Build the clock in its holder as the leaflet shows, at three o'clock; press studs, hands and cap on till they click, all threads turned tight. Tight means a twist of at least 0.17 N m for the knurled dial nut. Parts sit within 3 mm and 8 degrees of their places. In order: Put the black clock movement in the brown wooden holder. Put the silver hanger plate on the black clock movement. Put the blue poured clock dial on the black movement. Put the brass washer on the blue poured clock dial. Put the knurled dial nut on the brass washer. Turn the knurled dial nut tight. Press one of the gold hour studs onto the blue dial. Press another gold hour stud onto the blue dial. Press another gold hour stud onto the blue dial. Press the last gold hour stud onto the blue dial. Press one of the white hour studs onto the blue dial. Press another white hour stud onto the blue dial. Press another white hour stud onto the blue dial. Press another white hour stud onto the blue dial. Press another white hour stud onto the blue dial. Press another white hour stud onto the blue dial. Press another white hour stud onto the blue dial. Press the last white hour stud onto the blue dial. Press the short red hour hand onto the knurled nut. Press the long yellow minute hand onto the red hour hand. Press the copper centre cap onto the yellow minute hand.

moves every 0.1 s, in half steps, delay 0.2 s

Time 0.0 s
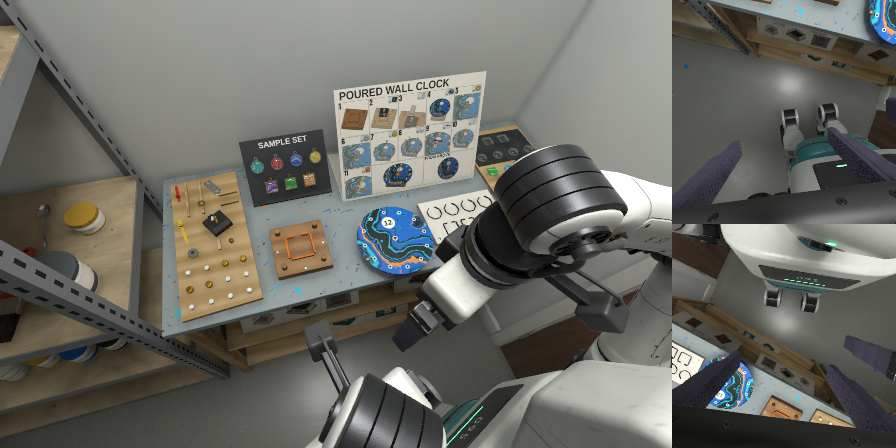C559 R542611281500600500420500440128e611574290 L512626246500600500580500560128e480584183

hold
B500500503
B500500513
B500500525
R499500499 B500500538
B500500548
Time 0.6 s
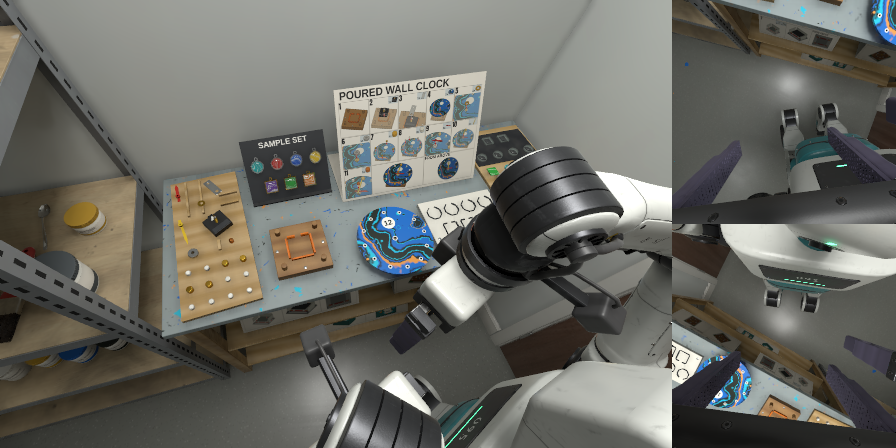C559 R540611280500600500423500437128e608574291 L511626243500600500578500563128e481584179

L499500499 B500500558
B500500565
R499500499 B500500571
L501500499 B500500575
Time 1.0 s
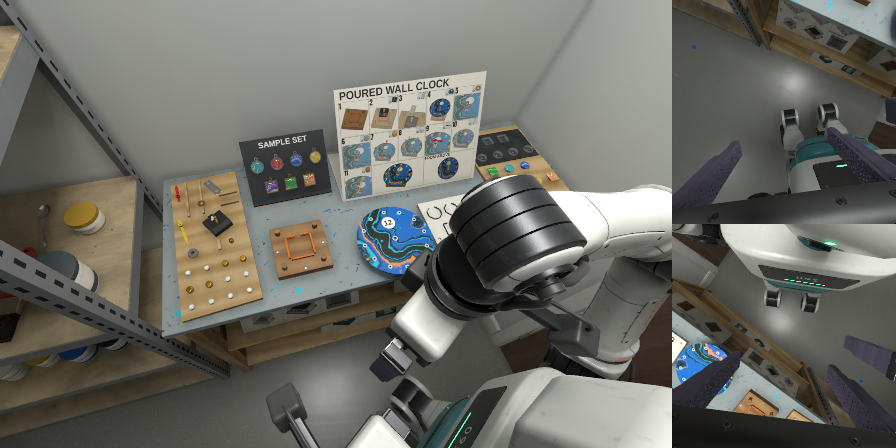C559 R529611272500600500434500425128e595574294 L507626231500600500566500575128e489584162

B500500577
B500500576
B500500573
B500500567
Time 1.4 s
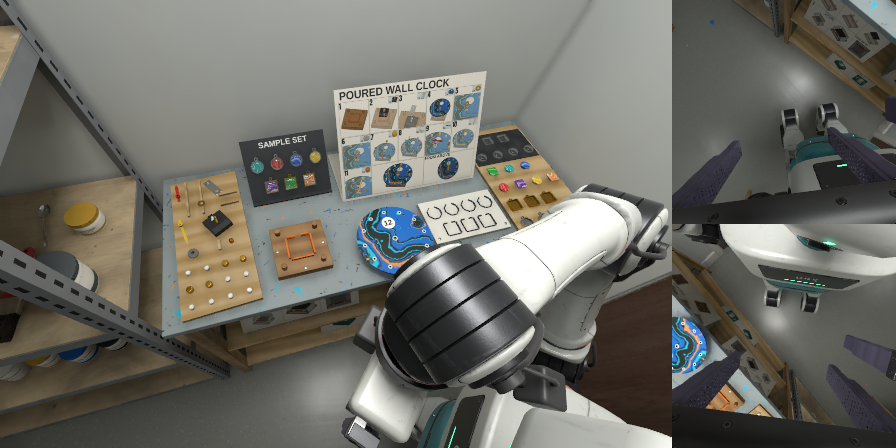C559 R518611258500600500453500412128e576574295 L506626213500600500547500588128e504584142

B500500560
B500500552
B500500542
B500500531
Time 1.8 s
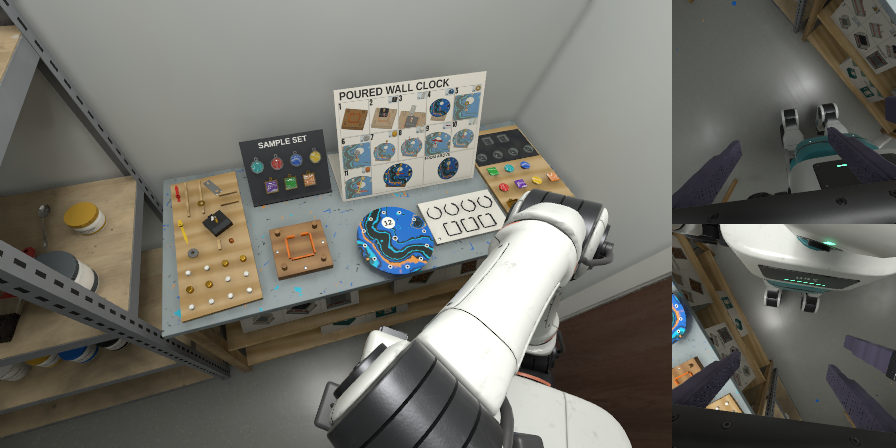C559 R511611245500600500471500404128e562574292 L508626199500600500530500595128e519584129

R501500501 L499500501 B500500518
B502500507
R500500503 L500500503 B511500500
B526500499
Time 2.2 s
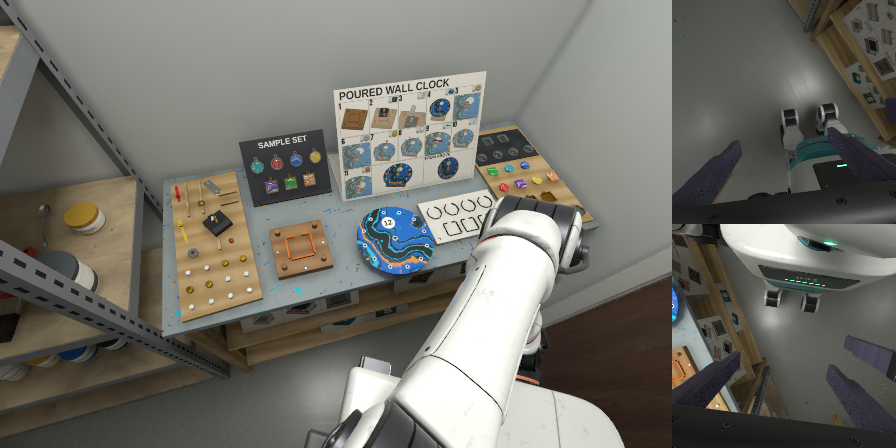C559 R510611241500600500477500403128e557574291 L509626194500600500524500597128e524584125

B541500500
B551500501
B555500501
B551500501
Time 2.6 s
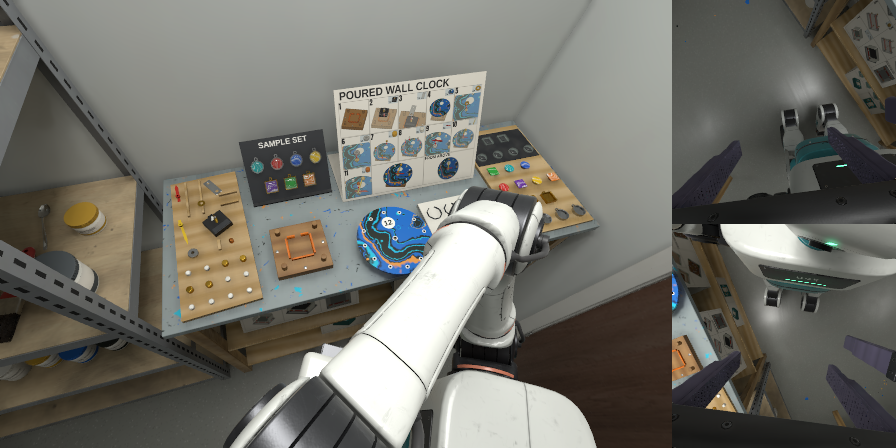C559 R494611245500600500477500403128e542574295 L494626198500600500524500597128e509584129

B541500501
B527500501
B511500500
B500500497
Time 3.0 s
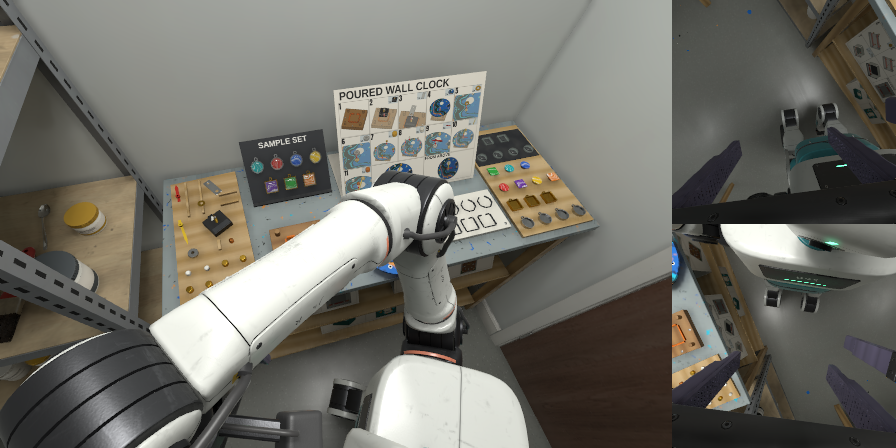C559 R476611249500600500477500403128e524574299 L475626202500600500523500597128e491584133

B497500491
B499500485
B501500478
R499500501 B501500472
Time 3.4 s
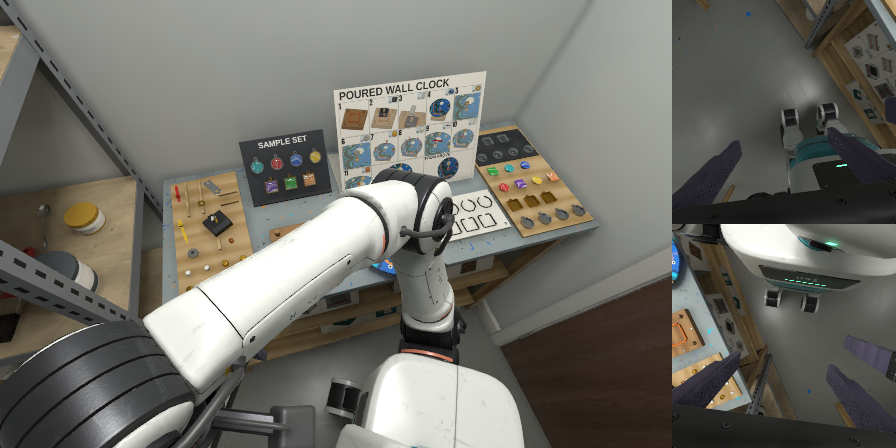C559 R477611251500600500475500403128e526574300 L475626204500600500526500597128e489584135

B500500466
B500500460
B501500455
L499500501 B501500449
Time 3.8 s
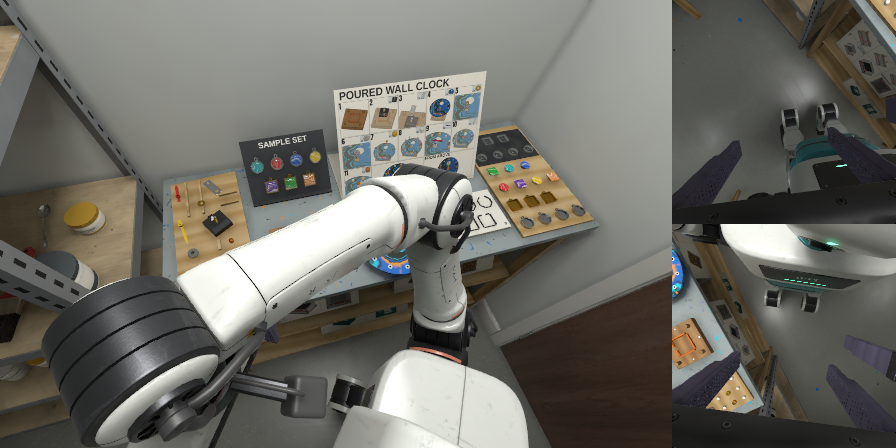C559 R480611258500600500465500406128e533574302 L474626212500600500535500594128e480584141

B500500444
R501500501 B500500440
B500500436
B500500431
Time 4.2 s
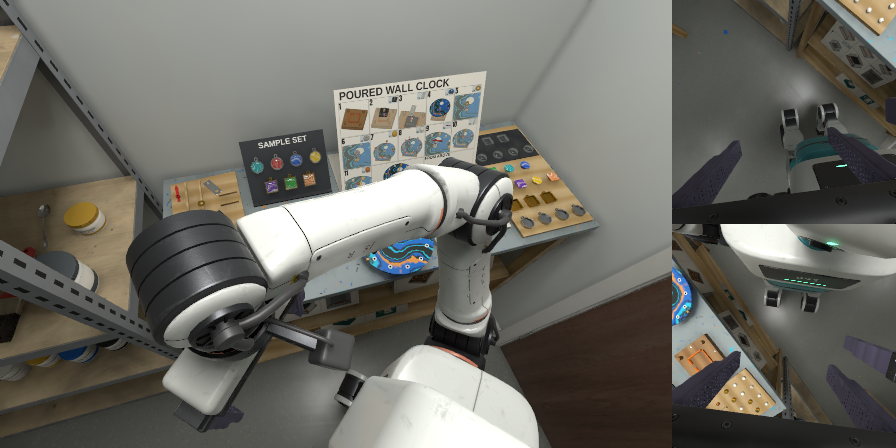C559 R486611269500600500450500414128e546574303 L472626224500600500550500586128e467584154

B500500427
B500500424
B500500422
B500500420
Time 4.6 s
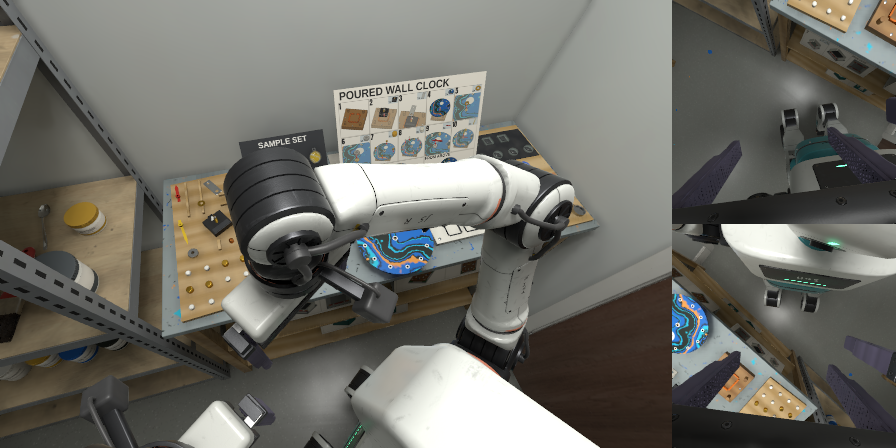C559 R498611282500600500432500427128e564574302 L474626241500600500568500573128e453584173

L501500501 B500500418
B500500416
B500500416
B500500416
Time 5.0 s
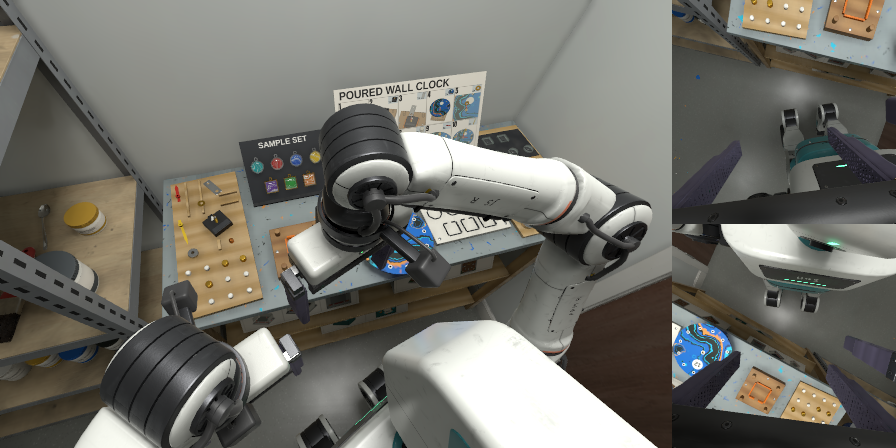C559 R513611292500600500416500446128e582574296 L480626259500600500584500554128e444584199

B500500415
B500500416
B500500417
B500500419
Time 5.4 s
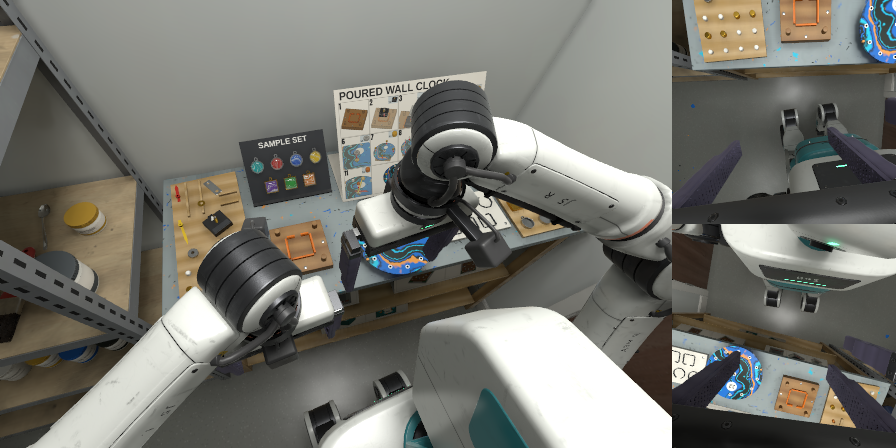C559 R532611299500600500405500469128e599574285 L491626275500600500595500531128e441584226

B500500421
B500500423
B500500426
B500500430
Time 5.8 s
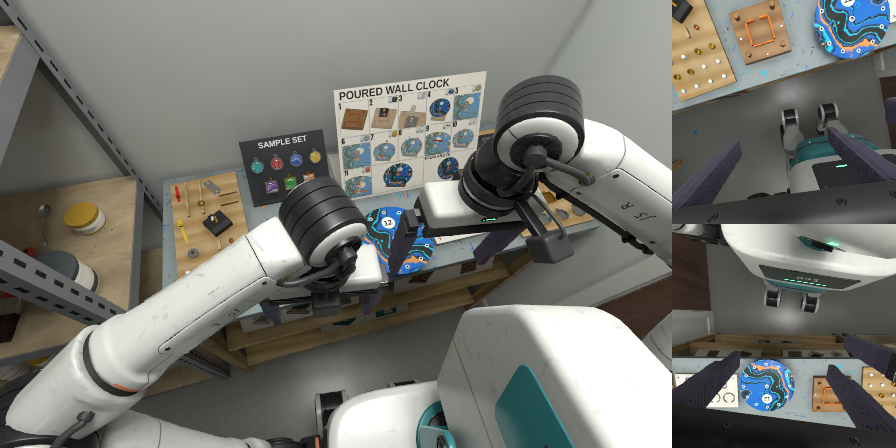C559 R550611301500600500400500493128e612574271 L505626288500600500600500507128e444584252

B500500434
B500500438
B500500442
B500500447
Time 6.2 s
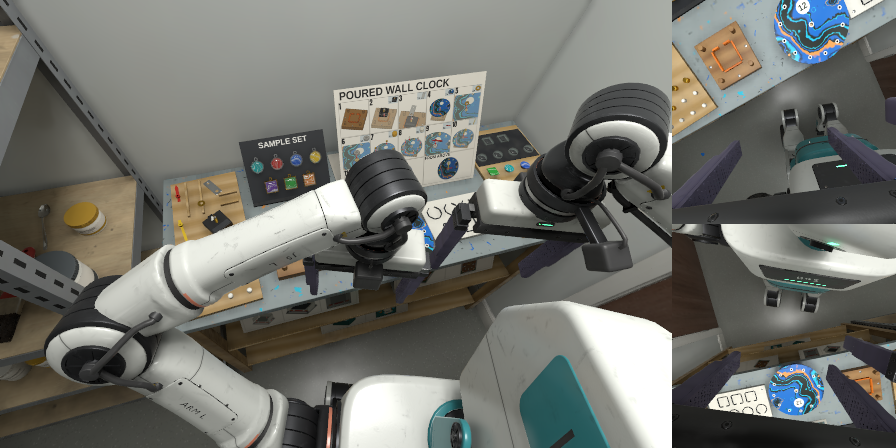C559 R565611299500600500401500513128e620574257 L519626295500600500599500487128e452584273

B500500453
L497500500 B500500458
B500500464
B500500470
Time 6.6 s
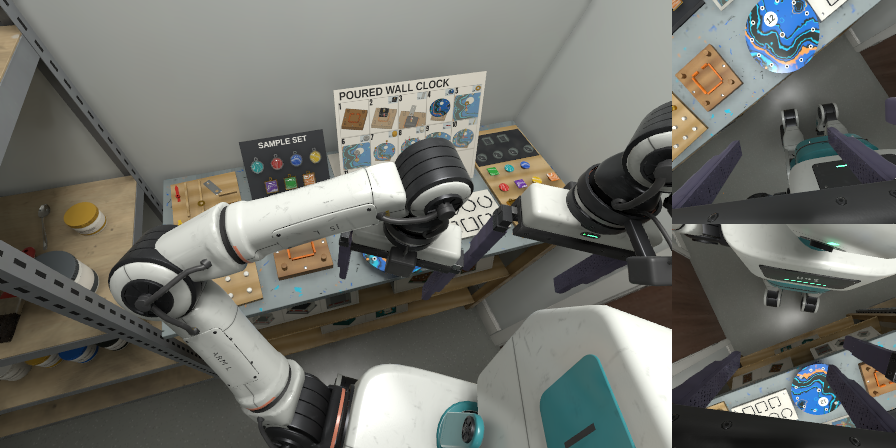C559 R576611296500600500404500528128e624574246 L530626299500600500596500472128e460584286

B500500476
B500500482
R497500500 B500500488
hold
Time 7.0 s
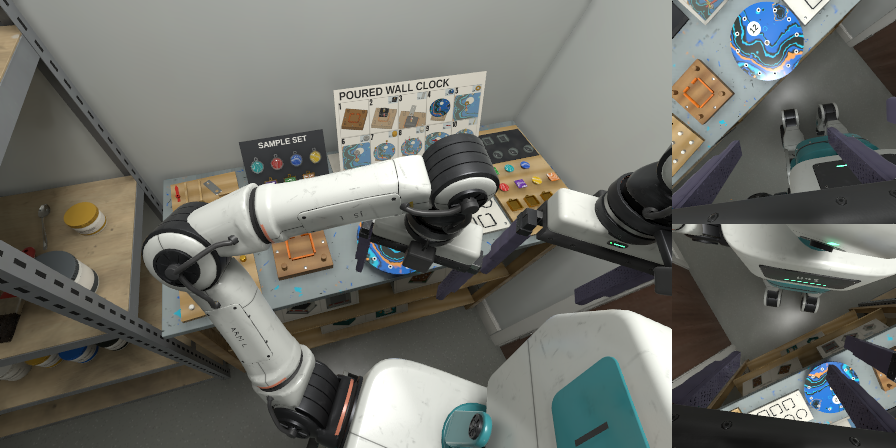C559 R582611293500600500406500535128e626574240 L535626300500600500594500465128e465584293

hold
hold
hold
hold
R500494500 L500494500
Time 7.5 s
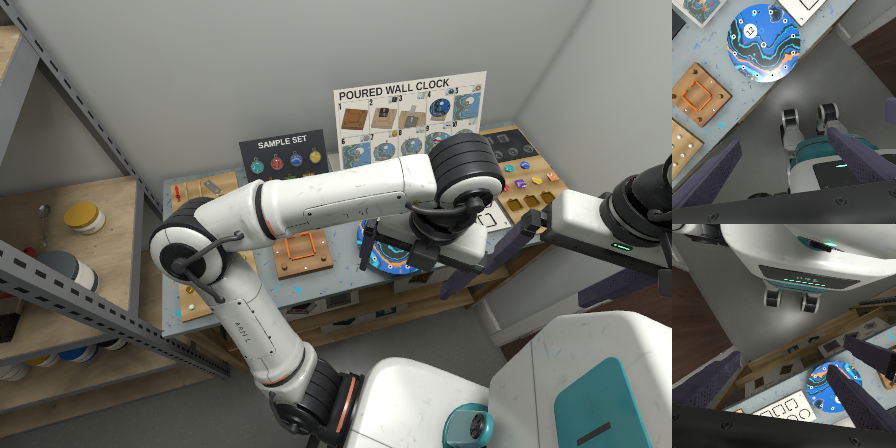C559 R582611293500600500407500536128e625574240 L536626300500600500593500464128e465584294

R500484500e500484500 L500484500e500484500
R500470500e501466499 L500470500e500468500
R500458500e500458500 L500458500e500458500
R500450500e497458503 L500450500e503456500
R500452500e497458503 L500450500e503456500
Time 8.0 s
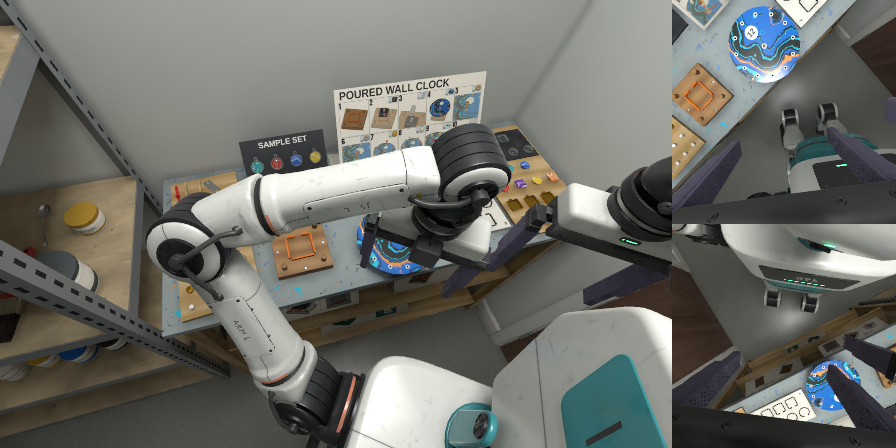C559 R582606293500600500407500536128e625568240 L536621300500600500593500464128e465578294

R500454500e499458501 L500454500e503458500
R500456500e499458501 L500458500e500458500
R500458500e500458500 L500460500e500458500
R500462500e501458499 L500460500e500458500
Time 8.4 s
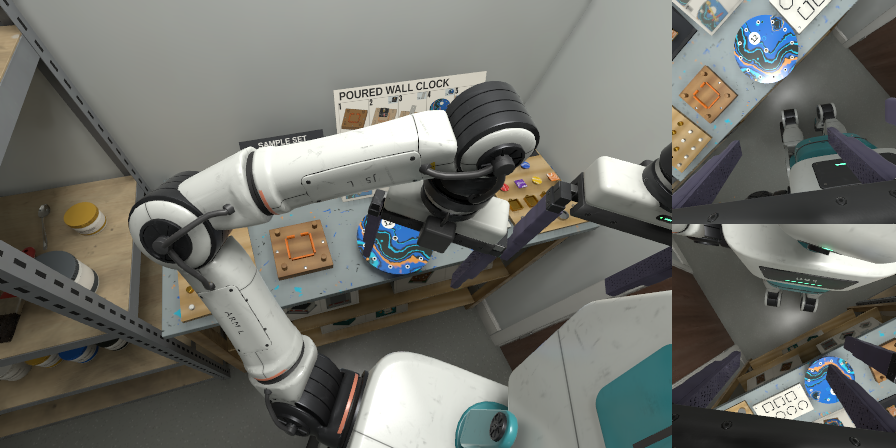C559 R582595293500600500407500536128e625559240 L536610300500600500593500464128e466569294

R500462500e501458499 L500460500e500458500
R500458500e500458500 L500458500e500458500
R500458500e500458500 L500460500e500458500
R500460500e500458500 L500460500e500458500
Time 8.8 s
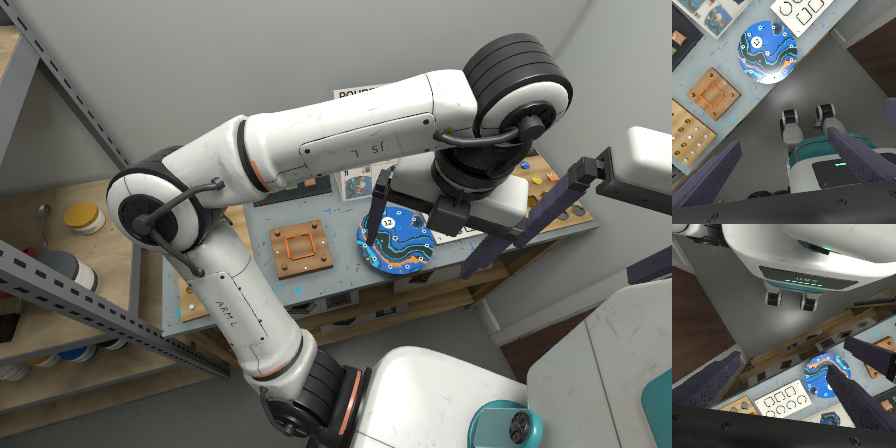C559 R582587293500600500407500536128e625549240 L536601300500600500593500464128e466559294

R500460500e500458500 L500460500e500458500
R500464500e504458499 L500464500e497460500
R500474500e506464497 L500476500e496466501
Re504480499 L500488500
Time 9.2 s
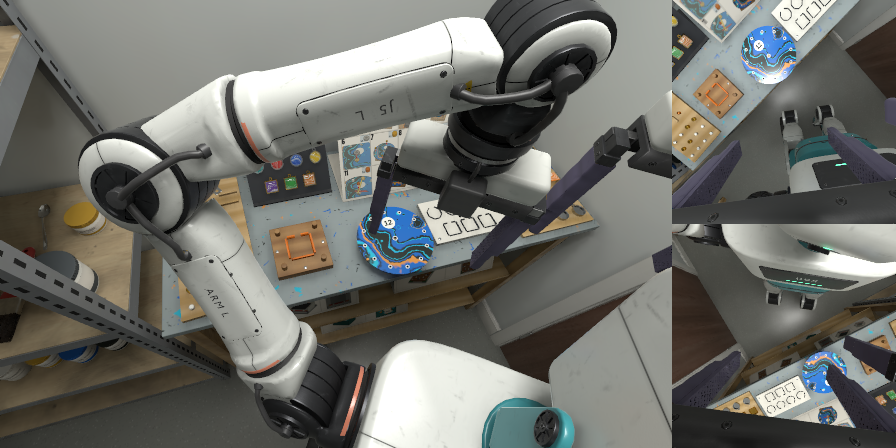C559 R582578293500600500407500536128e625540240 L536592300500600500593500464128e466550294

hold
hold
hold
hold
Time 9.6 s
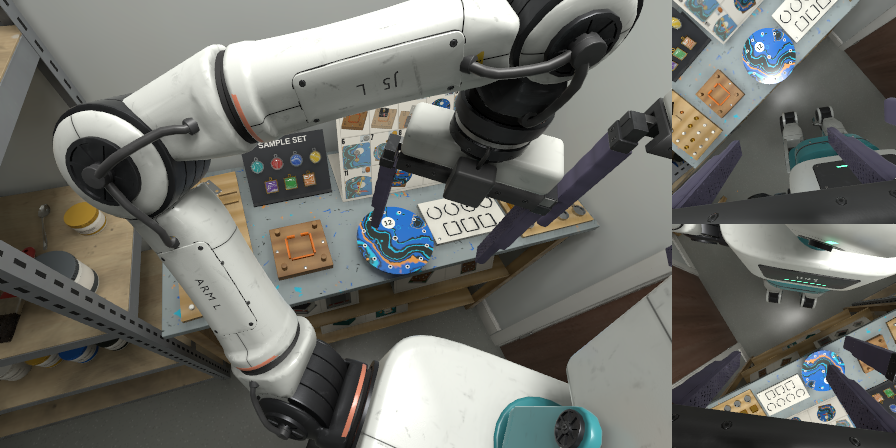C559 R582576293500600500407500536128e626538239 L536590300500600500593500464128e465548294

hold
R499504504500502503500 L500500500
R496514516500508506500
R494526525500512508500
R490538535500518514500e525518526
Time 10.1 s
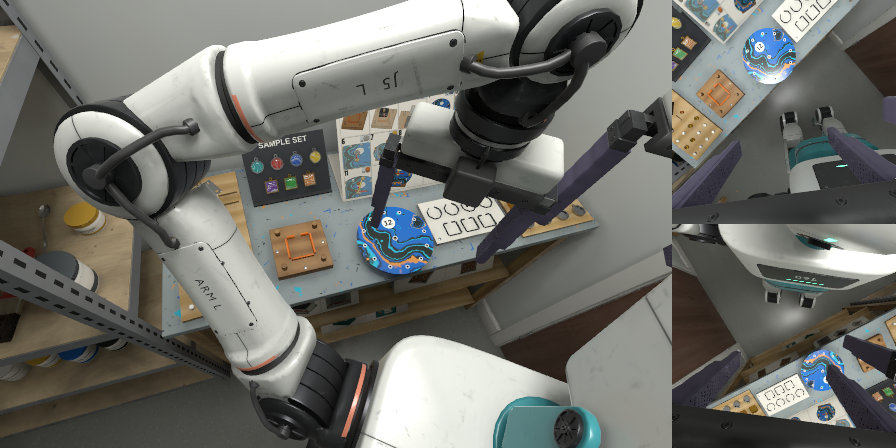C559 R581577294498600500408498538128e626538240 L536590300500600500593500464128e465548294

R486550545498524518500e537526534
R481560552497530523500e541530538
R477568556496534527500e545536540
R471576556494540531500e552544541
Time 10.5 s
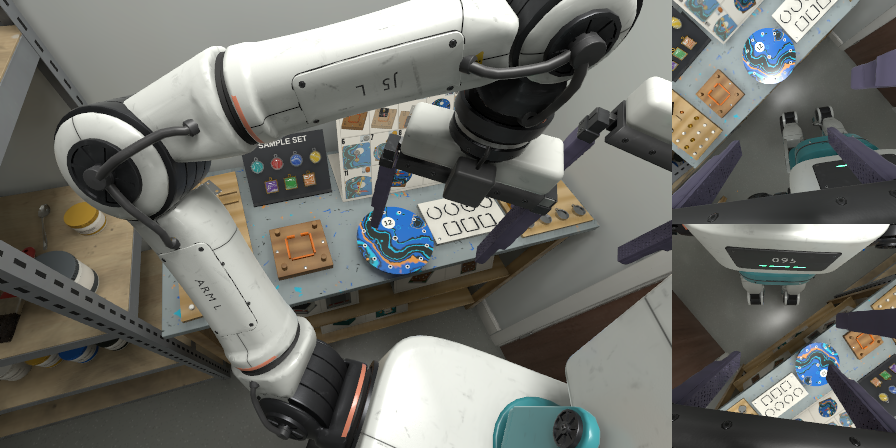C559 R578587304485599500417487554128e633543247 L536590300500600500593500464128e465548294

R466584556491546534500e555552541
R462588555487550538500e556562543
R457590551481554541500e559572543
R453590544477556545500e561580539
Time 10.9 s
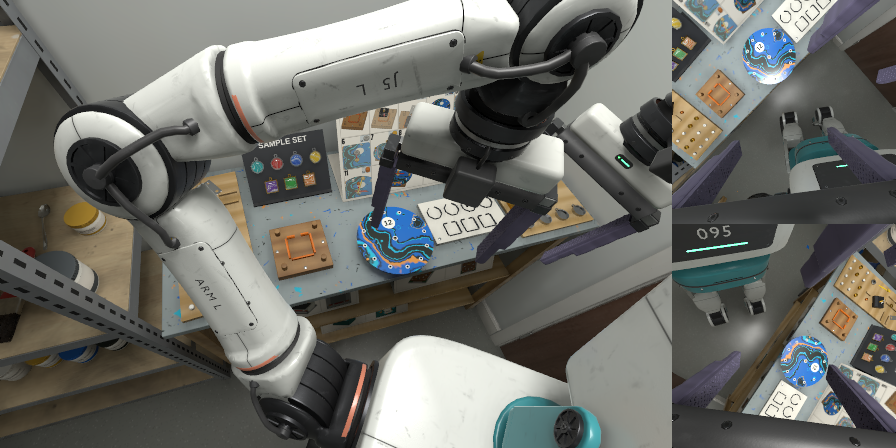C559 R571606316461592502444475579128e644554257 L536590300500600500593500464128e465548294

R449586536471560548500e561588533
R450580529466562551500e559594526
R452572522460562554500e556600517
R455564517456562555500e554604509
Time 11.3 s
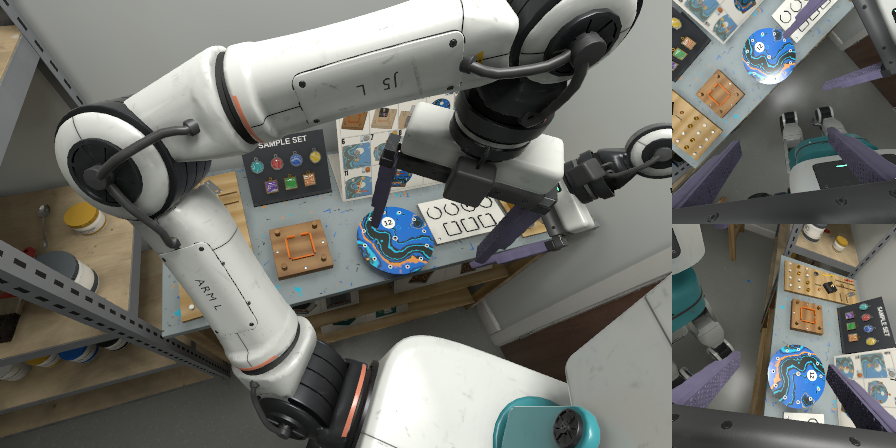C559 R561624324434575508493483598128e657573264 L536590300500600500593500464128e465548294

R460554511452560556500e547602502
R469542505447558558500e542600492
R479534501445556558500e540602483
R487526499445554558500e537602475
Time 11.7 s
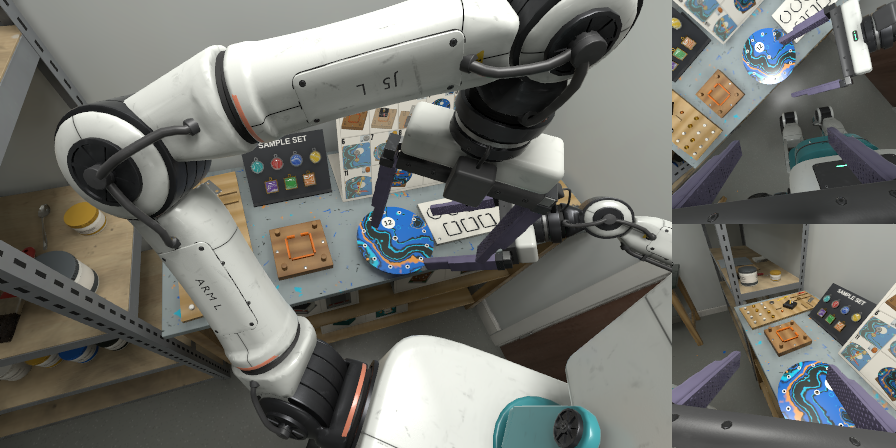C559 R552637327414547521536526590128e667595265 L536590300500600500593500464128e465548294

R496518496447550558500e528594469
R506514494449546556500
R514510494452540553500
R520508494454536551500e516568462
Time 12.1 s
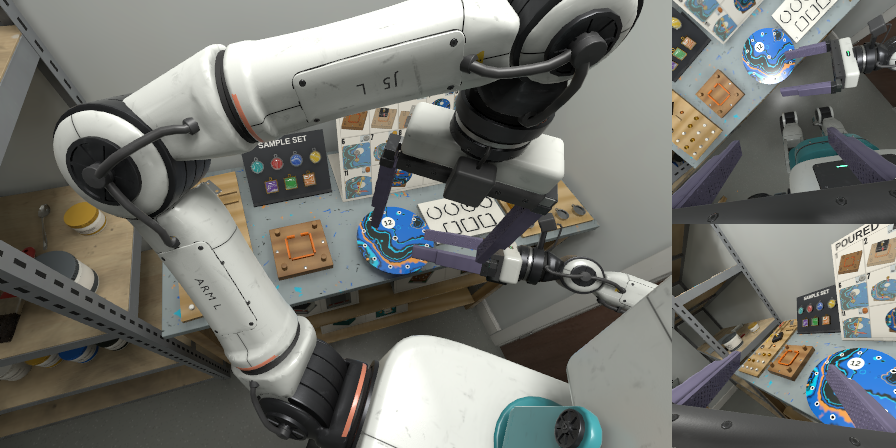C559 R551641326411521541542574553128e673614259 L536590300500600500593500464128e465548294

R524506493459534546500e513558462
R526504492464530544500e510548465
R525504494470524538500e507542468
R523504494476518532500e504532473
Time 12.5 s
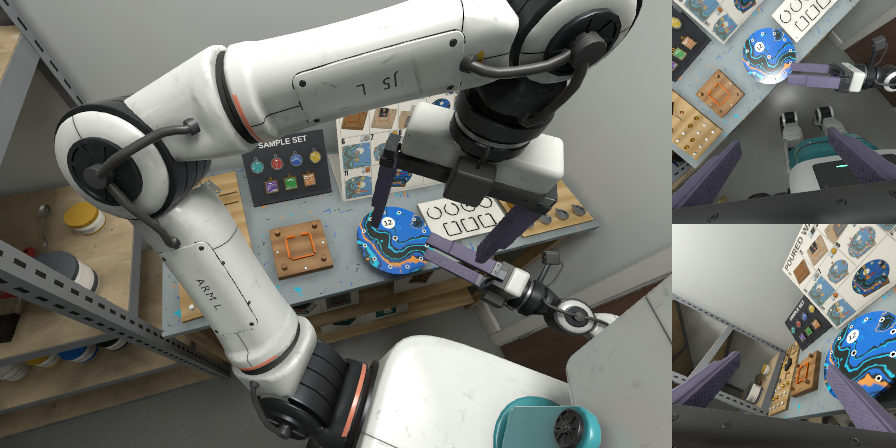C559 R556643325420506559520596517128e676626251 L536590300500600500593500464128e465548294

R520502494481516524500e504522479
R513502496487512515500e503516486
R508502500493506510500e499510493
hold
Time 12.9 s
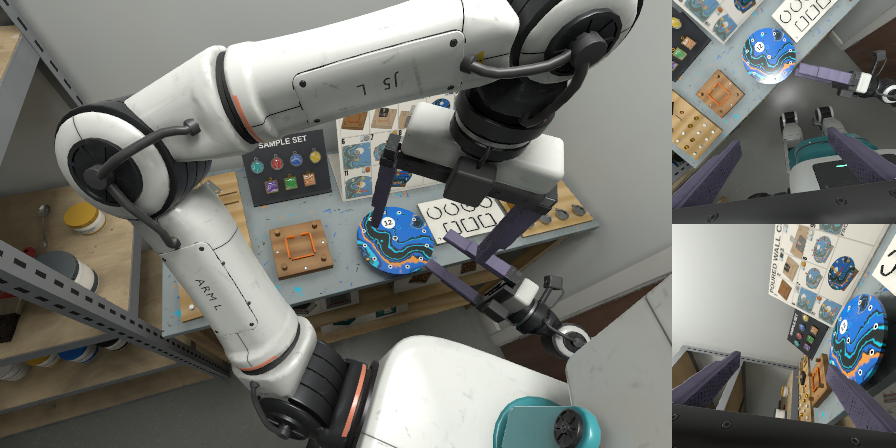C559 R560643324427500568502600501128e677632246 L536590300500600500593500464128e465548294

hold
hold
L487526507500494500460e483520520
L472556517500486500460e464538529
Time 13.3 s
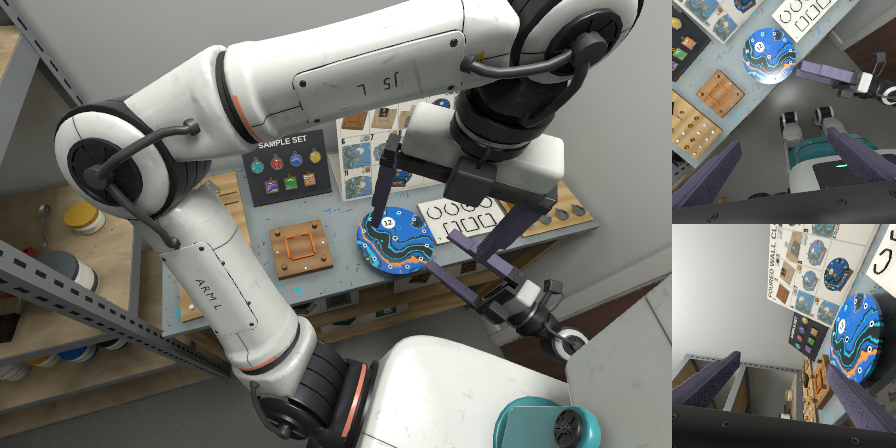C559 R561643324427500569500600500128e677632245 L536590300500600500593500464128e465548294

R500500500 L453584527500476500460e446550522
L442604532500470500500
L433610538500468500500e428584524
L426608542500468500461e426594517
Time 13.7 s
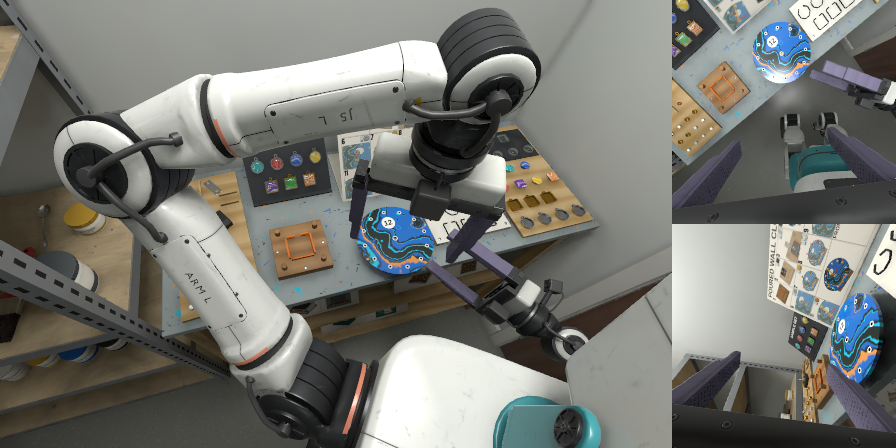C559 R561643323427500568500600500128e677632245 L527607305500600500598500480111e454559299

L419602546500466500500e425598501
L415596548500466500500e428600487
L409590550501466501500e434604476
L402584555501466501500
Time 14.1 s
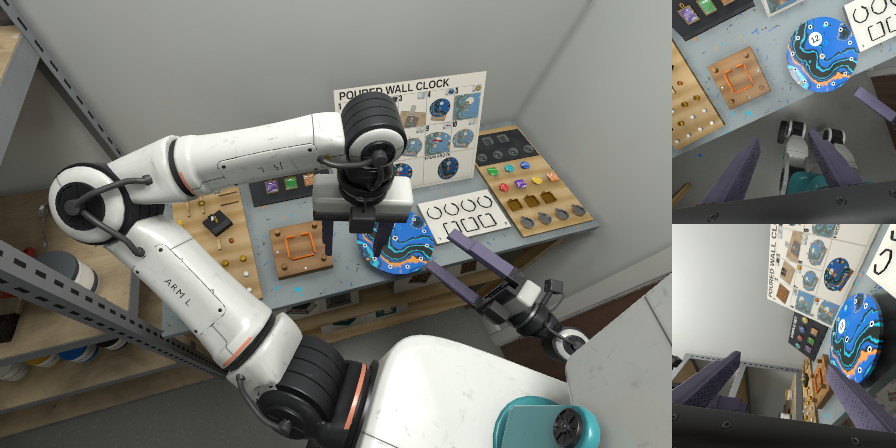C559 R561643323427500568500600500128e677632245 L510630315501600500600499505072e438581300

L398574559501466501500
L394568560500466503500
L388560563500466503500
L385552566501468504500
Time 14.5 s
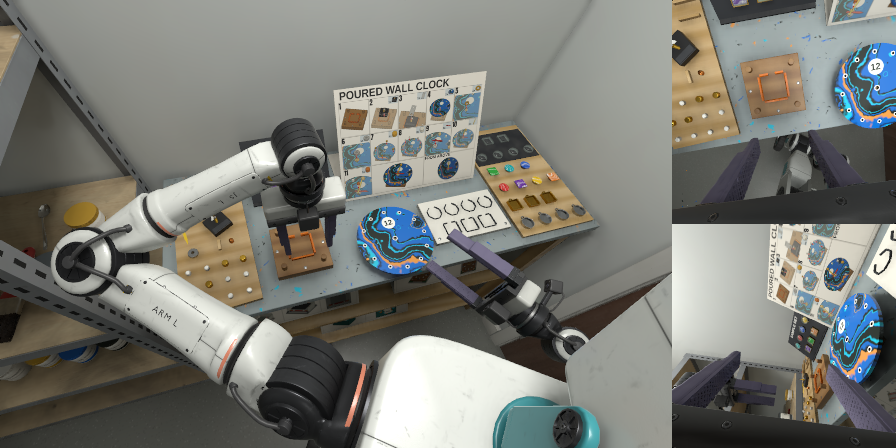C559 R561643323427500568500600500128e677632245 L488647327501600499595499531072e427605291

L384544567503468503500
L381538567503468503500
L379534569501468501500
L381534570501468501500
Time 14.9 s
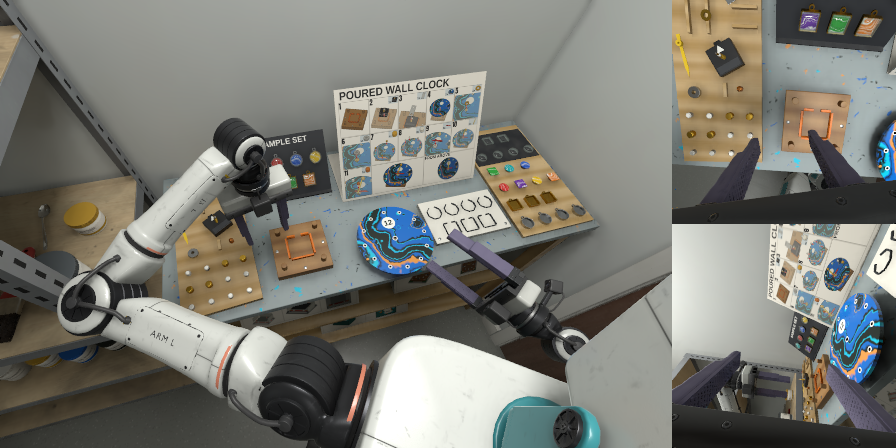C559 R561643323427500568500600500128e677632245 L463657341501600499585499553072e423617283

L382532569501470504500
L389530564501472504500
L413522552503478503500
L442514535503486503500
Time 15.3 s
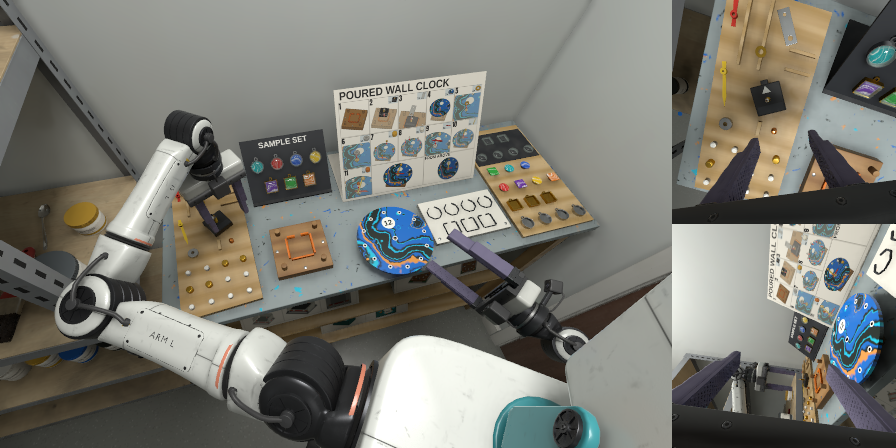C559 R561643323427500568500600500128e677632245 L439665355501600499571500571072e424614284

L470504521503492503500
L490498510
hold
hold
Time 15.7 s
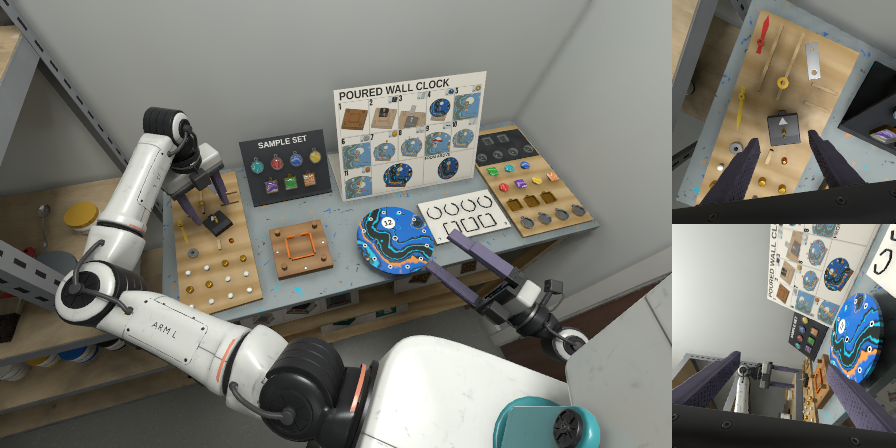C559 R561643323427500568500600500128e677632245 L431667360500600499565500576072e424612286

hold
hold
hold
L501500501
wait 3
L499520499500502500500
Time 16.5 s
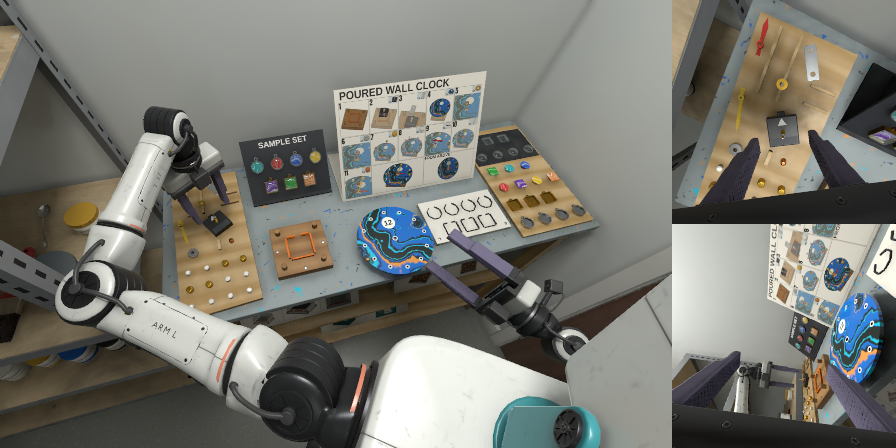C559 R561643323427500568500600500128e677632245 L431667360500600500565500576072e424612286

L499542499500504500500
L499548499500504500500
L499542499500504500500
L500534497
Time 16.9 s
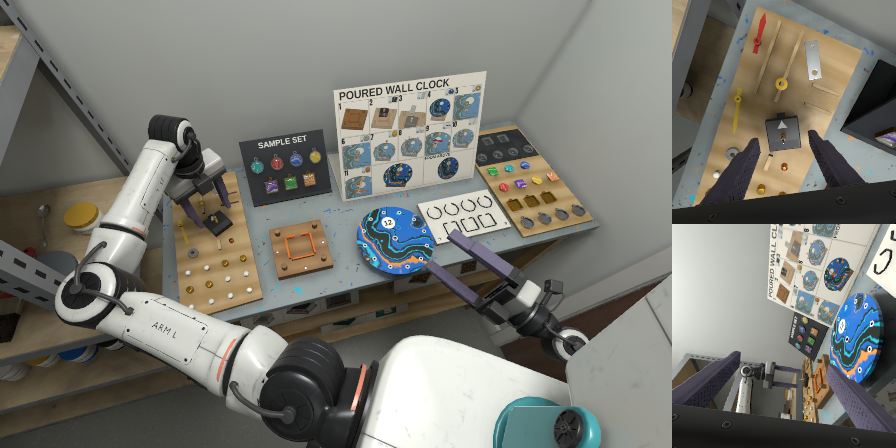C559 R561643323427500568500600500128e677632245 L431674360500600500567500574072e424613285

L499528499
L500516500
hold
hold
